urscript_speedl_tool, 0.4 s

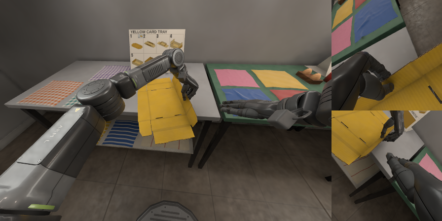R 244 311 221, 0 100 0, -28 0 96, 29, tips 56 103 74, 26 141 100, 5 154 102, -18 145 97, -40 123 85. L 105 377 458, -13 99 -2, -98 -13 -15, 0, tips 15 -36 124, 22 -50 125, 4 -52 124, -13 -49 122, -27 -52 110. Base. Head 6 36. Camera 1265, -1 71 70, 100 2 0

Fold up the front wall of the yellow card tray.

speedl(in_tool([0.000, 0.000, 0.000, 0.00, 0.00, 0.00]), a=5) # right
rq_move(179) # right
set_thumb([0.000, 0.000, 0.000]) # right
set_index([0.000, 0.000, 0.000]) # right
set_middle([0.000, 0.000, 0.000]) # right
set_ring([0.000, 0.000, 0.000]) # right
set_little([0.000, 0.000, 0.000]) # right
speedl(in_tool([-0.036, -0.006, -0.001, 0.02, 0.06, -0.41]), a=5) # left
rq_move(255) # left
set_thumb([-0.001, 0.003, 0.001]) # left
set_index([0.000, 0.000, 0.000]) # left
set_middle([0.000, 0.000, 0.000]) # left
set_ring([0.000, 0.002, 0.000]) # left
set_little([0.000, 0.000, 0.000]) # left
set_base([0.000, 0.000, 0.000])
set_head([0.00, 0.00])
